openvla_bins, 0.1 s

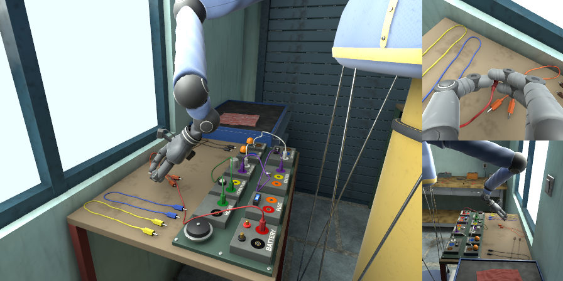R -185 108 821, -65 63 42, 5 -52 85, 0, tips 0 -10 158, 15 0 157, -15 18 161. Base. Camera 453, 1 -93 -36

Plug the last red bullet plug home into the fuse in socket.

140 121 120 108 141 129 0 128 129 127 128 127 128 128 126 128 128 128 128
